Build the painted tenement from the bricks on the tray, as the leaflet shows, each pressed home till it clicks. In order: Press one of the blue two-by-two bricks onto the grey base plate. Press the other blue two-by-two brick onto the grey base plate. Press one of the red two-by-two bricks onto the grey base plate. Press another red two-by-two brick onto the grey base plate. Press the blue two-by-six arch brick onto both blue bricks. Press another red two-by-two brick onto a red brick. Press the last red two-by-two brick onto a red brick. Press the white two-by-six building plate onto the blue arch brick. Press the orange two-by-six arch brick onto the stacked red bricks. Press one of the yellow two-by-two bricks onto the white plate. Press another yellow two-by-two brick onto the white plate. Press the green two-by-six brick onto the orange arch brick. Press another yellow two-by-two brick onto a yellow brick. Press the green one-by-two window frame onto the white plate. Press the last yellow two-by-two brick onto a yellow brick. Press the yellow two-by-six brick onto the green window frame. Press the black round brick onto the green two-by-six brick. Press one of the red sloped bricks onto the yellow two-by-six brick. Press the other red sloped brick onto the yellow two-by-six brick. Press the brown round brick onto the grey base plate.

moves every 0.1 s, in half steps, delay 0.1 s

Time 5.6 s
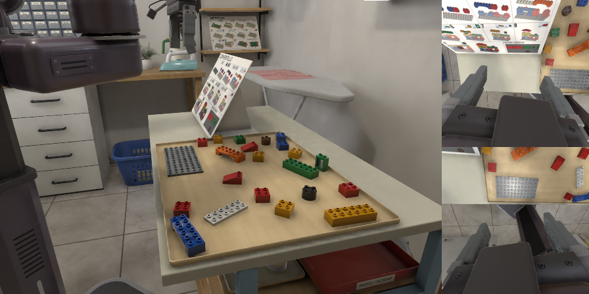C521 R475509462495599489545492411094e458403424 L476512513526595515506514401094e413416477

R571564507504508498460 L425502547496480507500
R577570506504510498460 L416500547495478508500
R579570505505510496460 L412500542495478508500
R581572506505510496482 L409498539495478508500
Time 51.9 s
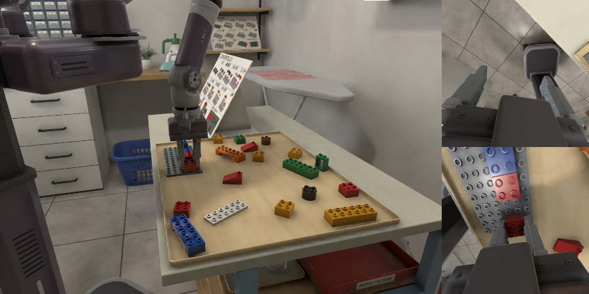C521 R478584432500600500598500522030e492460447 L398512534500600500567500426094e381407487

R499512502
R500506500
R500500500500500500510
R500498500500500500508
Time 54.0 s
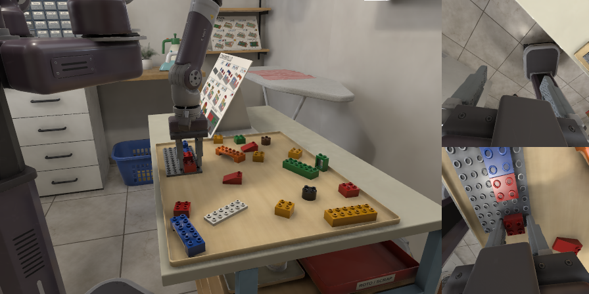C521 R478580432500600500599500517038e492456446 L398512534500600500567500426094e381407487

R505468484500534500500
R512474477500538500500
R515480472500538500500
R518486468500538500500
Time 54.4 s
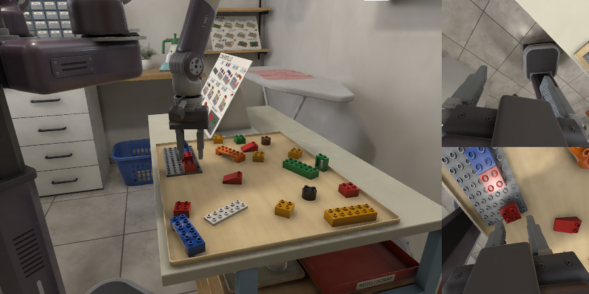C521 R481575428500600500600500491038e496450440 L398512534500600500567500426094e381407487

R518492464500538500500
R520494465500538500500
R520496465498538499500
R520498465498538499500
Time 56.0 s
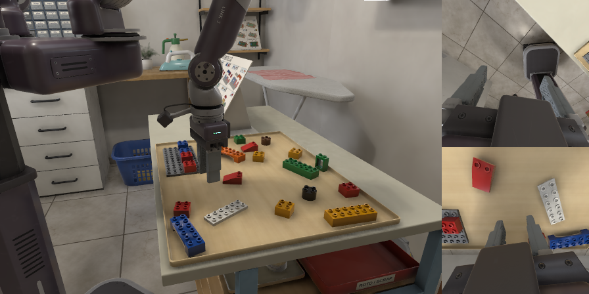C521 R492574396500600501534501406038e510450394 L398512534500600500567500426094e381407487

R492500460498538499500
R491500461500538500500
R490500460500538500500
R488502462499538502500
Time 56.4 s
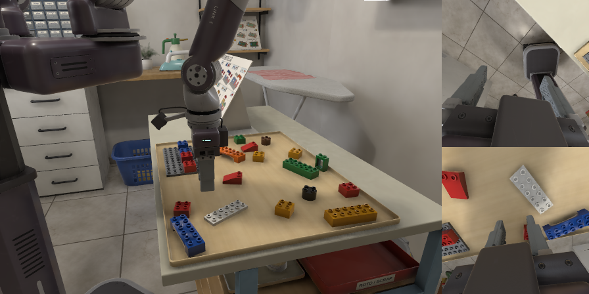C521 R490575388501600501506501400038e507450382 L398512534500600500567500426094e381407487

R488502462497538501500
R488500462498538499500
R486500463500538500500
R487500461500538500500
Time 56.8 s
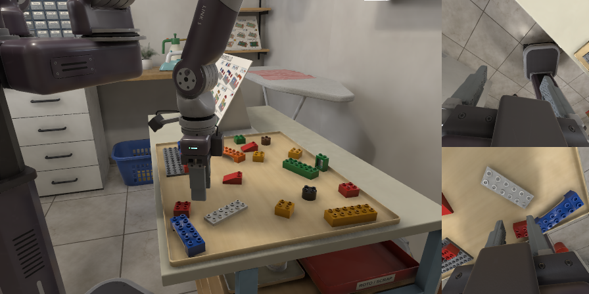C521 R488575381501600500481501402038e505451374 L398512534500600500567500426094e381407487

R486500463500538500500
R486502463499538502500
R487502464499538502500
R488502466498538499500
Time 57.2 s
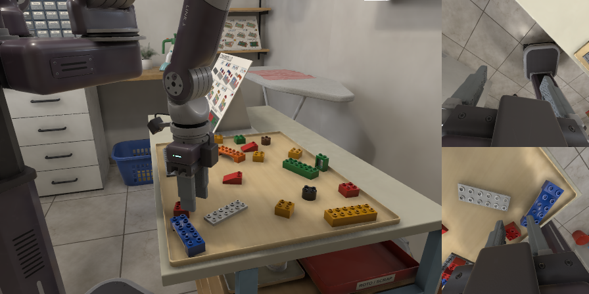C521 R485576371500600501452501413038e498451362 L398512534500600500567500426094e381407487

R490502468498538499500
R489504472499538502500
R490504475499538502500
R491504480500538500500
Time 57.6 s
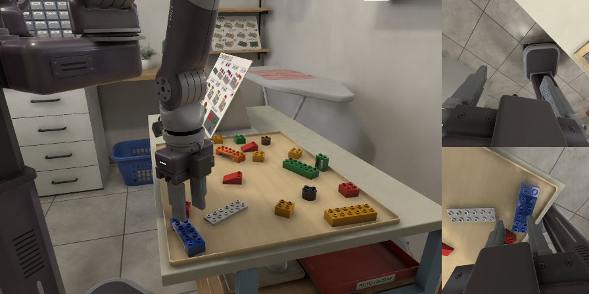C521 R483577366500600500431500427038e494451356 L398512534500600500567500426094e381407487

R493504481500538500500
R495506485500538500500
R496506491500534500500
R498504496500522500500
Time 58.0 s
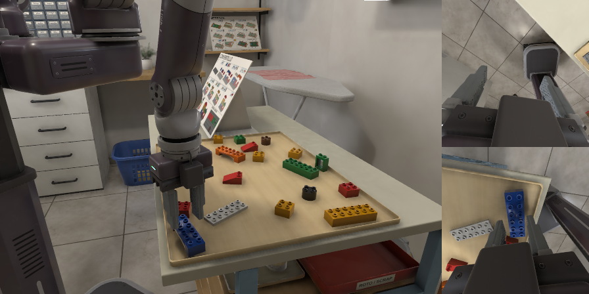C521 R482578362500600501413501452038e490452352 L398512534500600500567500426094e381407487

hold
hold
hold
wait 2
R498498503
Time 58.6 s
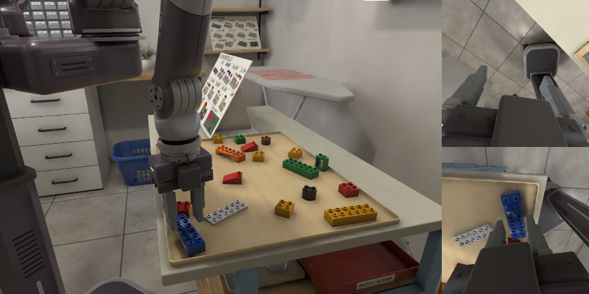C521 R482579362500600500411501455038e490453352 L398512534500600500567500426094e381407487

hold
hold
hold
R501508498
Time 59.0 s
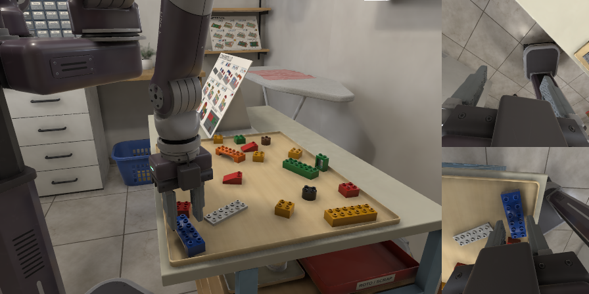C521 R482578362500600500411501455038e491453352 L398512534500600500567500426094e381407487

R503516495499500502500
R502524497
R500530500
R500526500
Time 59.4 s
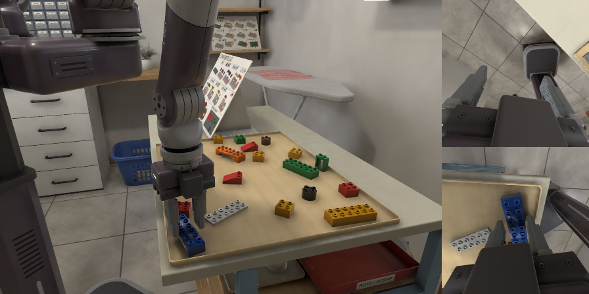C521 R482584362499600500411500455038e492458352 L398512534500600500567500426094e381407487

R500516500
R497506501
hold
hold
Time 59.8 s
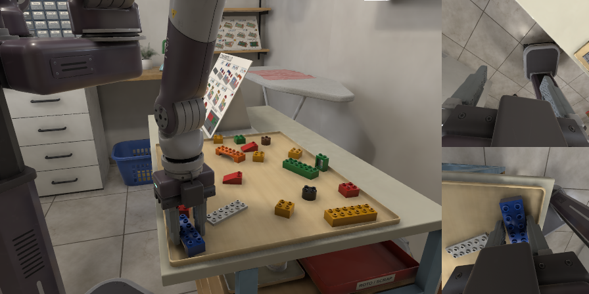C521 R482586362500600500411500455038e492460351 L398512534500600500567500426094e381407487

R498498499500500500480
hold
hold
hold
R499494502
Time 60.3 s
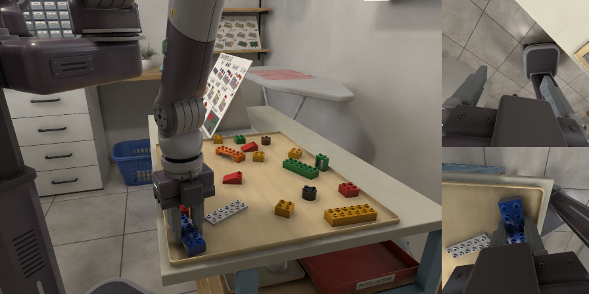C521 R482586361499600500411500455030e492460351 L398512534500600500567500426094e381407487

R499470502498502499500
R502446508
R514436537500504500500
R526440568502506501500
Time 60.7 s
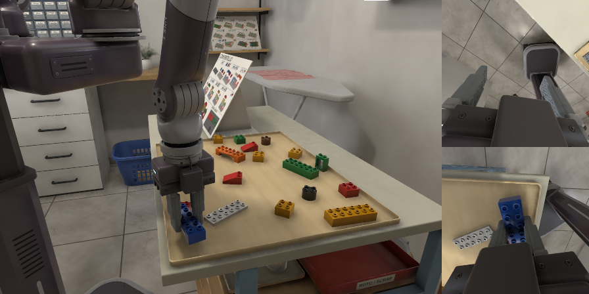C521 R483578363500600499410500456030e492454353 L398512534500600500567500426094e381407487

R535460591502506501500
R540480601501506498500
R542494607501506498500
R542500607503506499500e549502632 Le500502500
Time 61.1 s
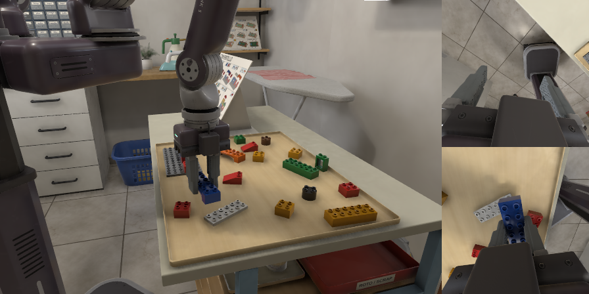C521 R492571385500600498408499461030e506446382 L398512534500600500567500426094e381407487

R533504608503506499500
R519504609503506499500
R499504610503508499500
R478502609503508499500
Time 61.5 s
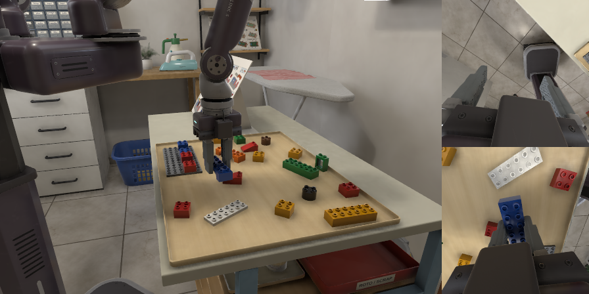C521 R497572405500600499407499464030e510446404 L399512534500600500567500426094e381407487

R462502606503506499500
R452502602503506499500
R448504602503506499500
R446504601502506501500
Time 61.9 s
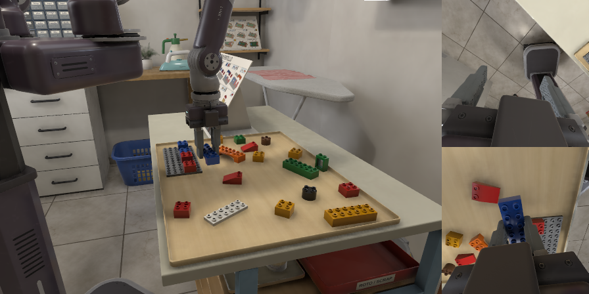C521 R488573431501600499405500470030e497447439 L398512534500600500567500426094e381407487

R446504601502506501500
R447504599502508501500
R448506597502508501500
R453508589502506501500
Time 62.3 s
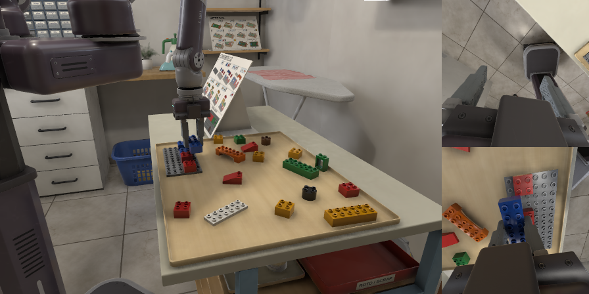C521 R477574452501600499403500475030e479447457 L398512534500600500567500426094e381407487

R462512571502506501500
R474514550502506501500
R486510526
R495504508
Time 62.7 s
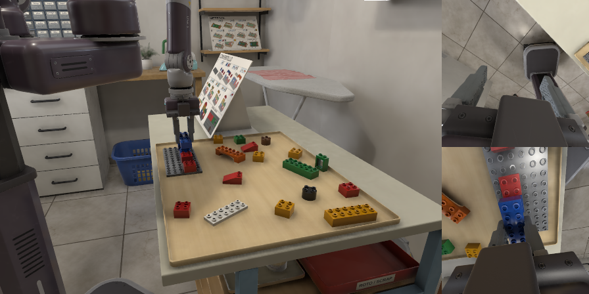C521 R471577463500600499402500478030e471449462 L398512534500600500567500426094e381407487

hold
hold
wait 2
R499498497
R500498496
